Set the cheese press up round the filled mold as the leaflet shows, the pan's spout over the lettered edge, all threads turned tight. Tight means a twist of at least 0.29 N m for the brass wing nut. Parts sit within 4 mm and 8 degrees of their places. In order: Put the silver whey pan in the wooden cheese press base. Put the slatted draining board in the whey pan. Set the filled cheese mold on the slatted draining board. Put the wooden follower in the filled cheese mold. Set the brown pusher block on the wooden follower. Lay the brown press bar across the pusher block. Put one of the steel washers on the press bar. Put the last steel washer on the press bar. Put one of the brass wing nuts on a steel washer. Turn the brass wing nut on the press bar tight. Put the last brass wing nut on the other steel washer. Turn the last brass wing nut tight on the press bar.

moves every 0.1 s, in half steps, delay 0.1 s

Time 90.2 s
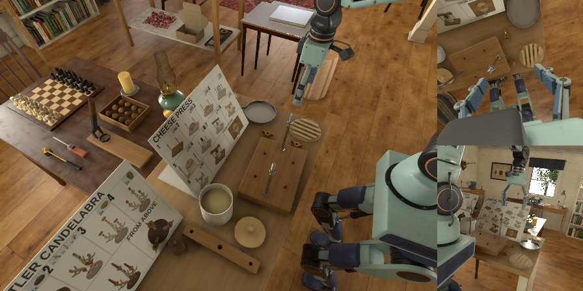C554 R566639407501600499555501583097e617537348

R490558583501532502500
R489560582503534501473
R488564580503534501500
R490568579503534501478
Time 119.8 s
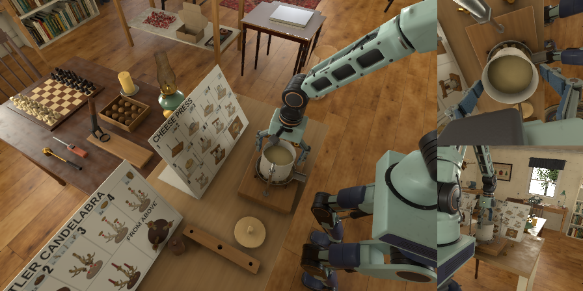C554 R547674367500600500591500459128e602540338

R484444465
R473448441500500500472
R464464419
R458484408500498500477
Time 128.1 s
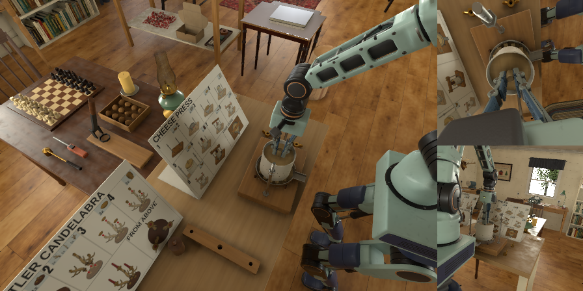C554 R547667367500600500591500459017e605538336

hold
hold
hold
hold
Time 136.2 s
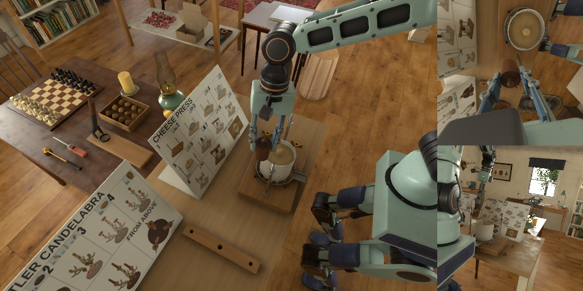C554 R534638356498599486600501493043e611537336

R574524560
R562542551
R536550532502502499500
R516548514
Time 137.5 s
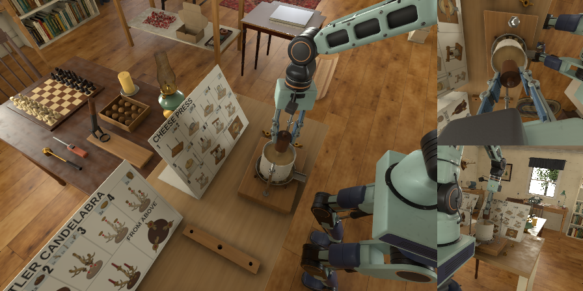C554 R548652367499599486600500492043e612536338

R500516500
R500522500
R500528500
R500528500
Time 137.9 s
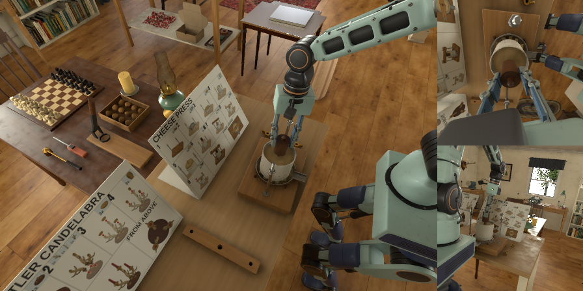C554 R547656367499599486600500492043e610537339

R500526500
R500516500
hold
hold
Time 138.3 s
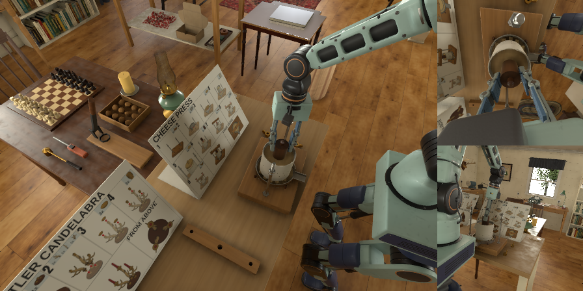C554 R547660367499599486600500492043e608538340

R500502500502500499517
hold
hold
hold
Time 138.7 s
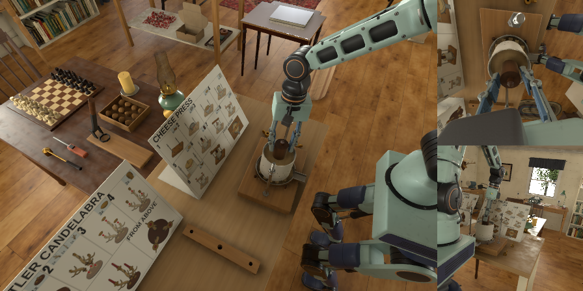C554 R548661367499599486600500492060e607538340

hold
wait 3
R499474498
R497448495500498500500
R494426483500494500500
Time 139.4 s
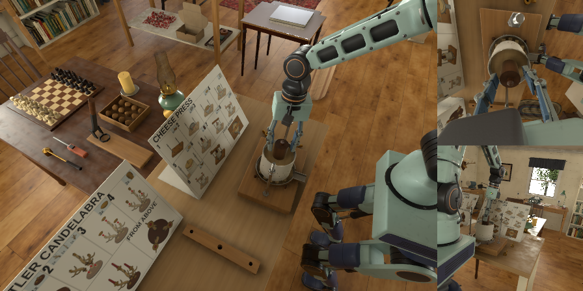C554 R547655367499599487600500493060e611537338

R489420467500488500500
R480424444503480501500
R473440425504474500500
R466462410503468498500
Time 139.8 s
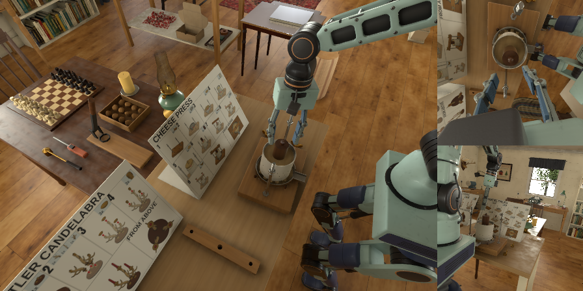C554 R544640358500599488600501504060e618535334

R465482404502464499500
R463500401503464501500
R461512402504464502500
R459526406503464501500
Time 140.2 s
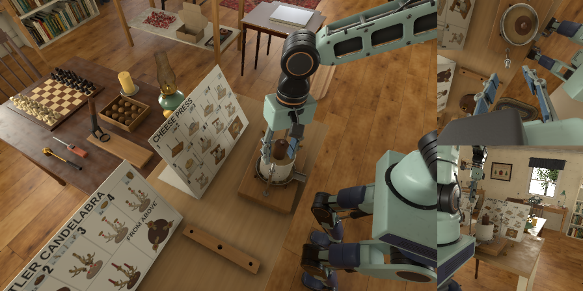C554 R536637337503600492595500530060e614536331

R455536411501464502500
R453548419502466503500
R451556427502466503500
R447566436502468503500
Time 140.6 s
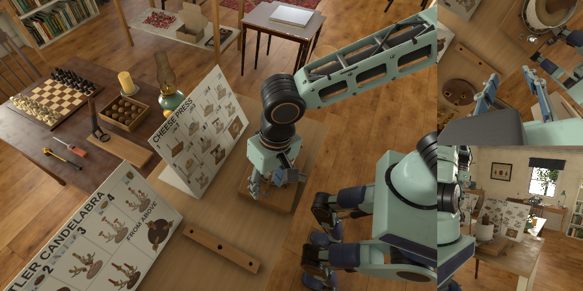C554 R526646318504600495584499555060e600540328

R447572443502470503500
R446578451500470504500
R447582460500472504500
R445586468501474506500
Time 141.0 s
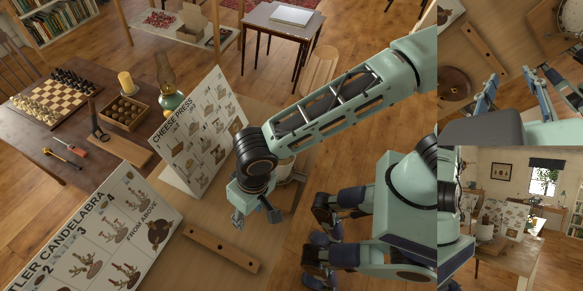C554 R514662307504600498568499573060e583549323

R446586472501476506500
R449586477500476504500
R452584483500478504500
R459572490500484504500
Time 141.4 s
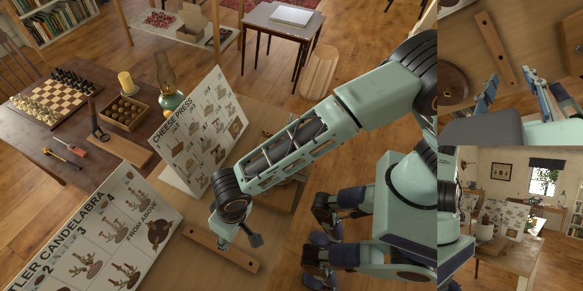C554 R502681301502600500554499584060e568562320

R468556494500488504500
R483530499
R494508501499498503500
R499500503
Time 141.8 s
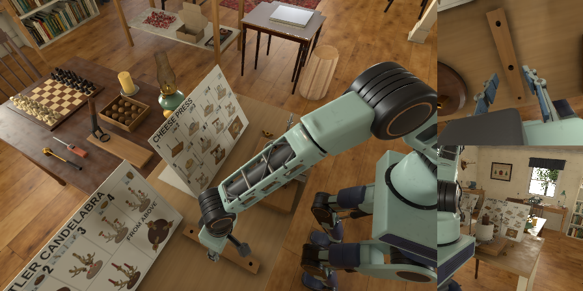C554 R497691299500600500547500588060e563568319

hold
hold
hold
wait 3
R499514505
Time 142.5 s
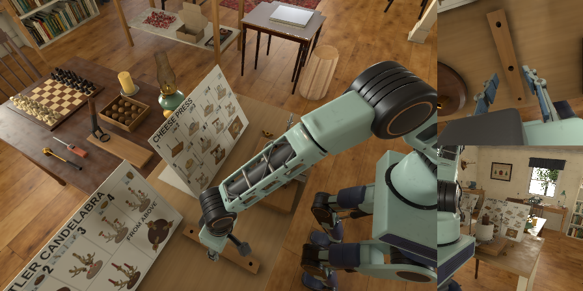C554 R497691300500600500547500588060e564568319

R498530508
R498538508
R499536503
R500536500
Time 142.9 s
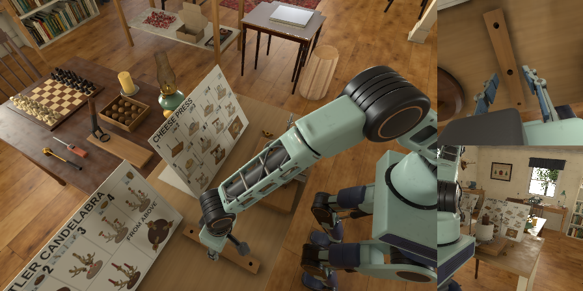C554 R496698301500600500547500588060e561572319

R499532498
R500518500
hold
hold
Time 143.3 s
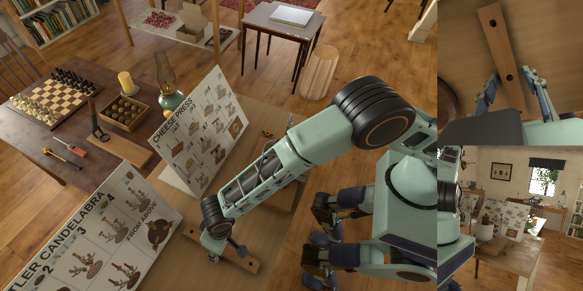C554 R496703301500600500547500588060e559574319

R500500500500500500469
hold
hold
hold
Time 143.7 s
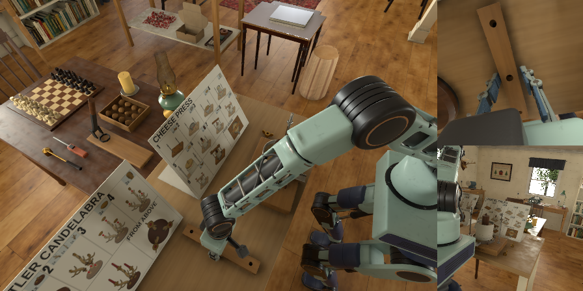C554 R496703301500600500547500588038e559574319

hold
hold
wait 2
R500478500
R500450500500502500500
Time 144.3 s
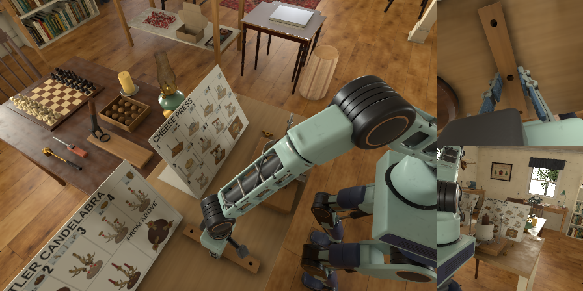C554 R496703301500600500547500588038e560573319

R500422500500510500500
R504406502500520500500
R507398507499528498500
R511394514499534498500
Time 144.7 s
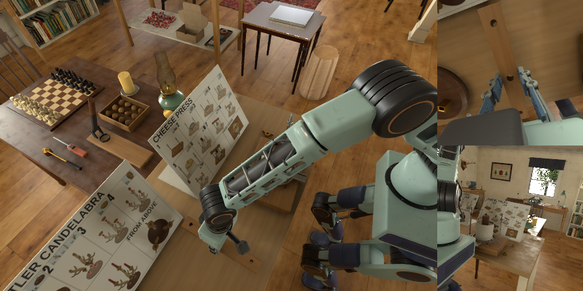C554 R497685301499600500556501583038e568563320

R516400523502536499500
R519406528502536499500
R525412534499538498500
R529422541499538498500
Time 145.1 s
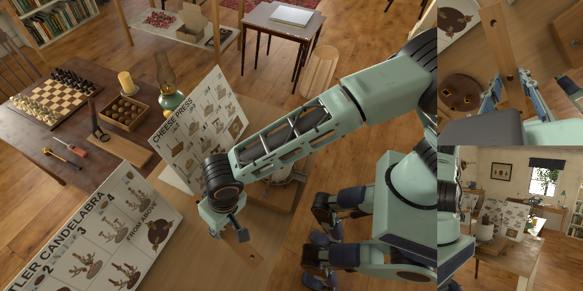C554 R501664306499600500577500564038e579552321

R534428547502536499500
R538436551502536499500
R543442558500538500500
R545450562499538498500
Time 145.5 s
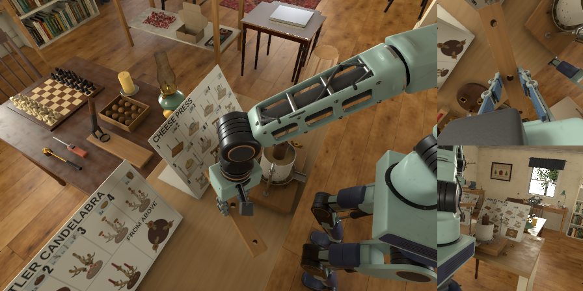C554 R509648317499600500592501540038e592544325

R549456564499536498500
R552462569501536497500
R557466573501536497500
R558470579502536499500
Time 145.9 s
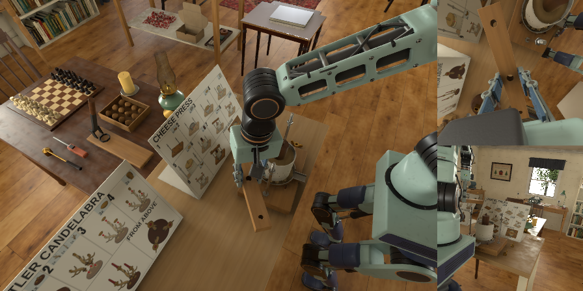C554 R520639331500600500599500512038e604538329

R559476581502536499500
R563480584500538500500
R564486585499538498500
R564490585501536497500
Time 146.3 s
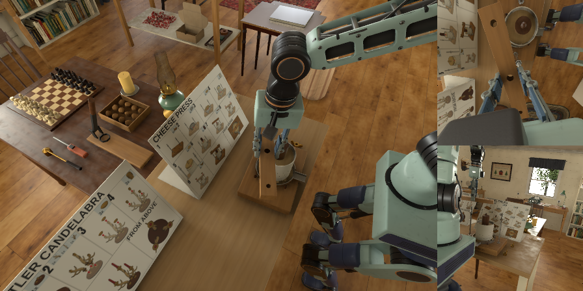C554 R534634349499600499599501484038e617535332

R559500581502532499500
R553512571502528499500
R534526547502518499500
R516532526502510499500
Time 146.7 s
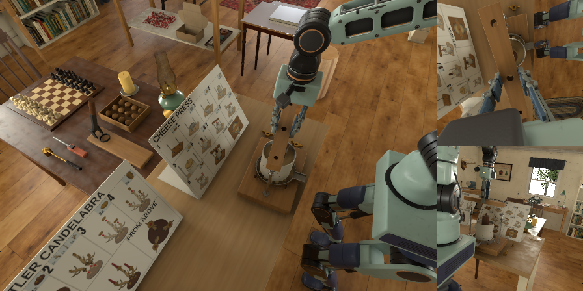C554 R546635365499600500592500461038e622534334

R507522507
hold
hold
hold
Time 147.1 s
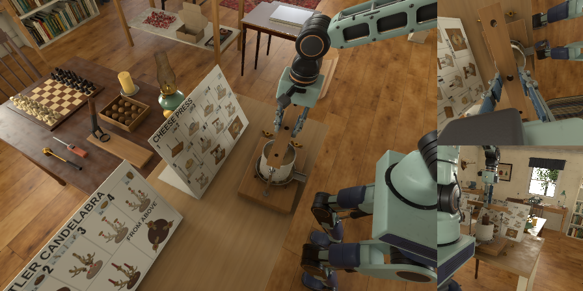C554 R548639367500600500591500459038e621534334

hold
hold
R498512501
R497524499
R499526498
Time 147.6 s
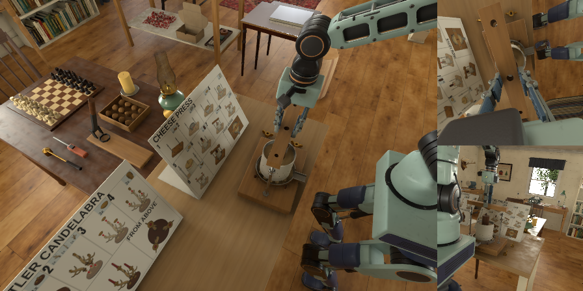C554 R547641367500600500591500459038e620535334

R502522499
R500526500
R500532500
R500534500
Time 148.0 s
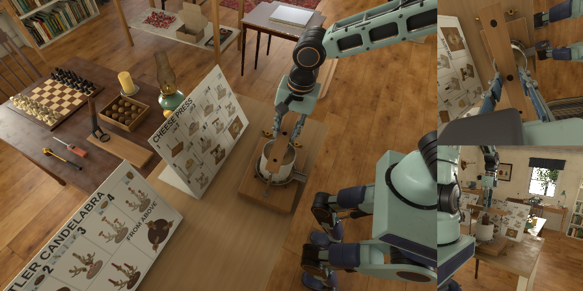C554 R547647367500600500591500459038e617535334

R500532500
R500518500
R500504500
hold
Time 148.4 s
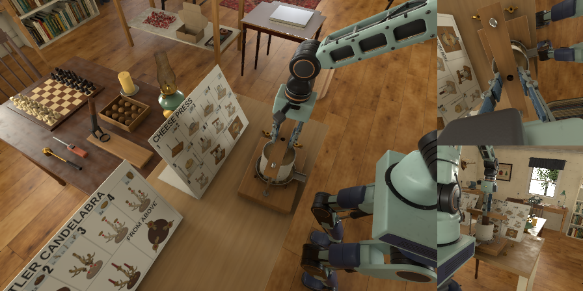C554 R547653367500600500591500459038e615536335

hold
R500502500500500500516
hold
hold
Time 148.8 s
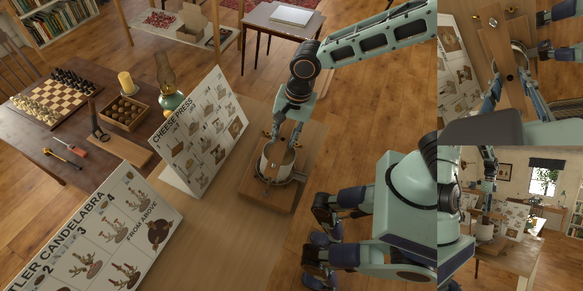C554 R547653367500600500591500459052e614536335

hold
hold
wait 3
R500478504
R498454513500496500500
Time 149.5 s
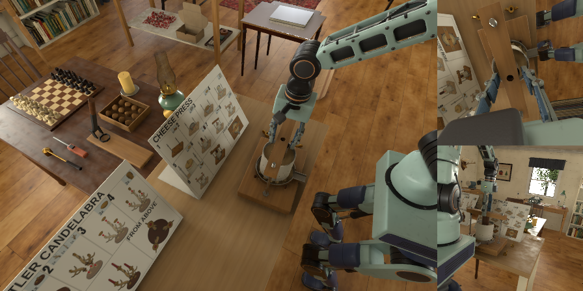C554 R547651367500600500591500459054e615535335

R494444536502488499500
R488450561505482497496
R483466583505476497500
R482484598508470498494
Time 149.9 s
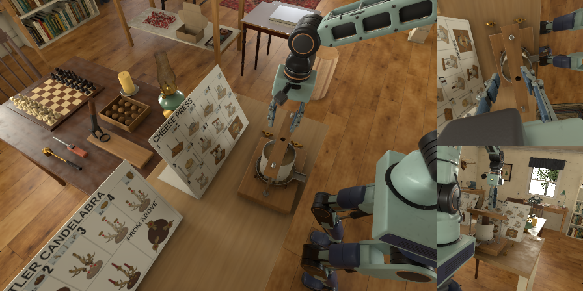C554 R545640380501600503596500472050e614536336

R481502603508468498500
R480512601509470499500
R480520601509470499500
R479522600509470499496
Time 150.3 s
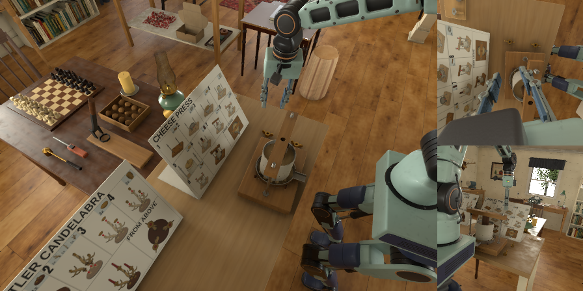C554 R541642402501600508600499495047e603540343

R476526599508470502500
R477528596508470502500
R477532596508470502500
R473536594509470504496
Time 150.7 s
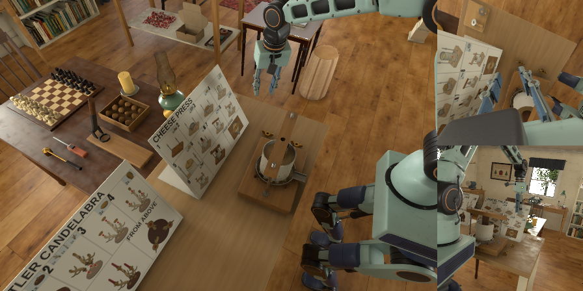C554 R537648424498599512598499518043e593547354

R472542592509470504500
R471544590509472504500
R469548587508472505500
R467552584508472505500
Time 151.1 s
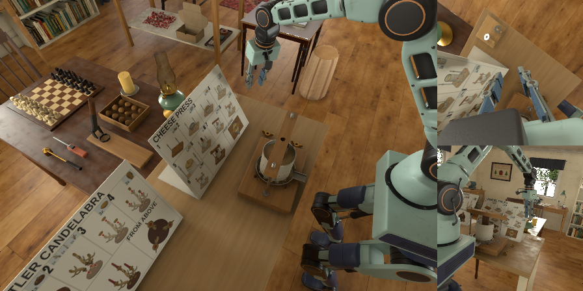C554 R531658444493598516592500539039e586557368

R466558582508472505500
R463562577508474505497
R464566571508476505500
R464568567506476506500
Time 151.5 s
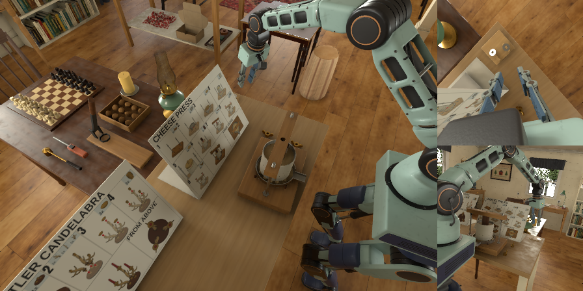C554 R524672461488598519582499557036e581572382

R460570562506478506500
R462570553506480506500
R468560540506484506500
R476546529503488505500
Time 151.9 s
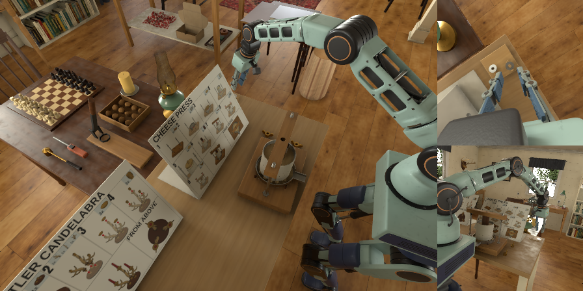C554 R516686473482597519572500569036e579590393

R484526517
hold
R497500499
R499500498
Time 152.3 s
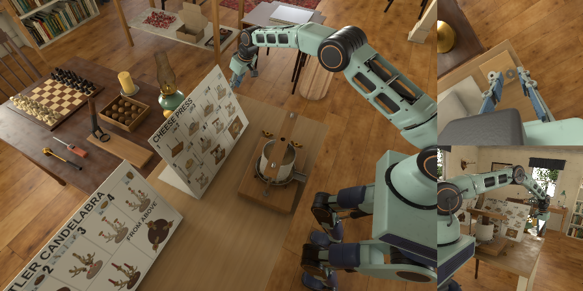C554 R514690475481596519570500571036e579595395

hold
hold
hold
R499500498
hold
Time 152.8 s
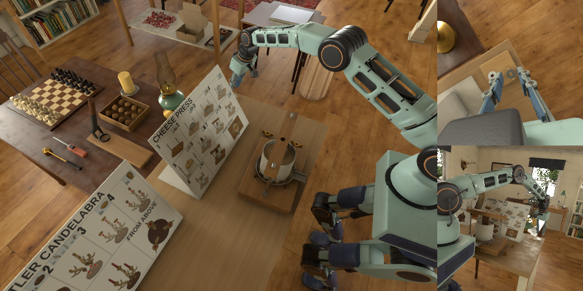C554 R514690475480596519570500571036e579594395

hold
hold
R500516500
R498530501
R497538502
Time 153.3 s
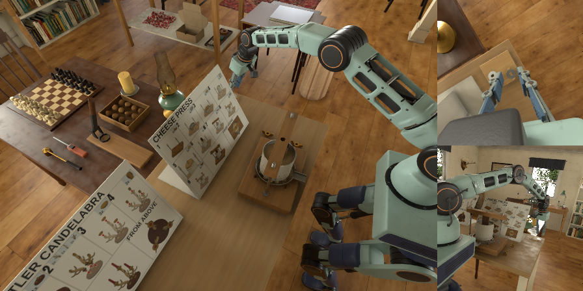C554 R514692475481596519570500571036e578596396

R498536501
R499534498
R500528500
R500516500
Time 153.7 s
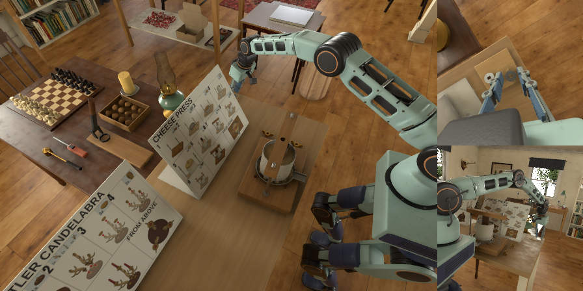C554 R514700475480596519570500571036e577601397

R500504500
hold
R500498500500498500484
hold
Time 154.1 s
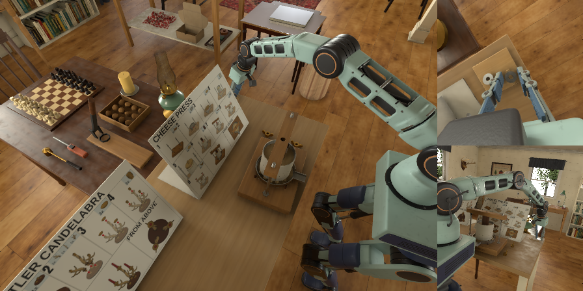C554 R514701475480596519570500571036e577601397

hold
hold
hold
hold
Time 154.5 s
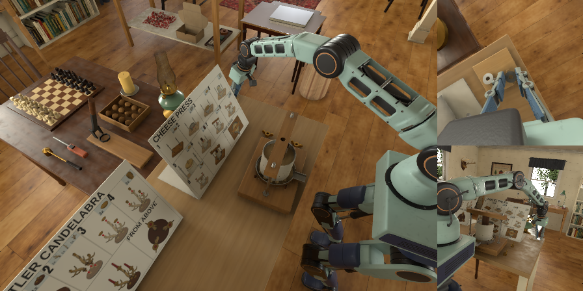C554 R514701475480596519570500572026e577601397

hold
R500500500500500500490
hold
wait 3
R507482489500504500500
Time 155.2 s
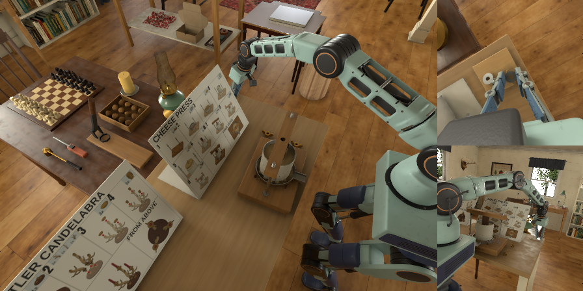C554 R514701475480596519570500572026e577601397

R513464476500510500500
R524448455500516500500
R533444435499520498500
R540438424499524498500
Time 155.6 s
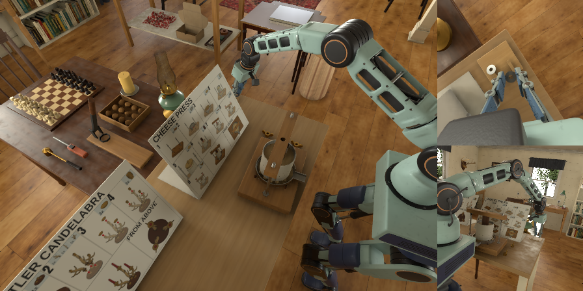C554 R519691466482596522577500563026e579583389

R541438421499526498500
R544440422499526498500
R544440422498526497500
R543438420496528498500
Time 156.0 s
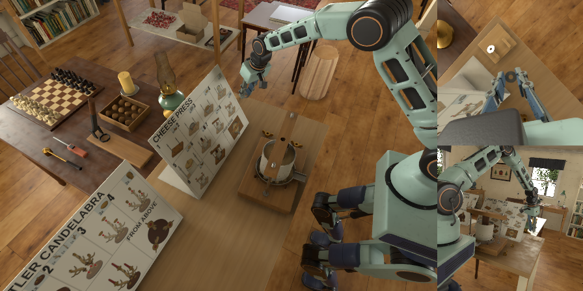C554 R528677448486596525588500547026e582562372

R543438420497528499500
R544440422499528498500
R543440420498526497500
R542438418498526497500
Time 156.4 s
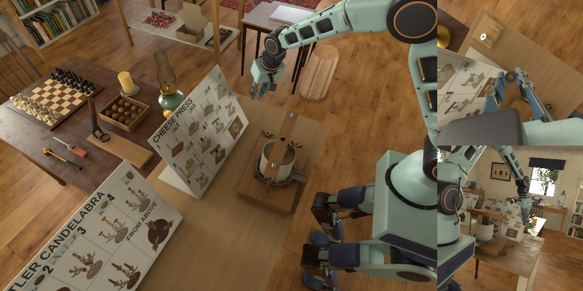C554 R537664430491596527596501528026e589549354

R543438420499528498500
R544438422499528498500
R543436420498528497500
R543436420498528497500
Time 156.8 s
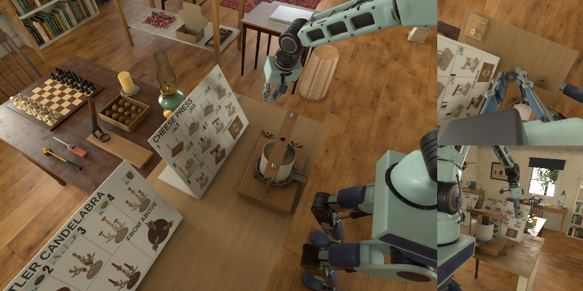C554 R547650413497596528600501508026e603539339

R544438422499528498500
R541442426499526498500
R537446433499524498500
R529456447498520497500
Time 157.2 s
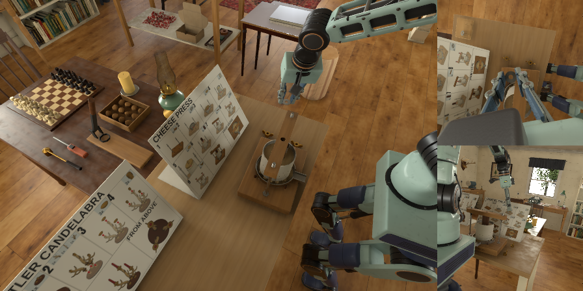C554 R556636395503596528599501487026e622534334

R521468461498514497500
R509484480499508498500
hold
hold
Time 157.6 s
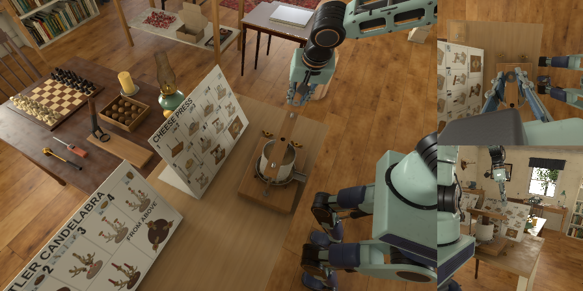C554 R558633391505596527598500482026e627534334

hold
R500518500
R501536502
R499544503
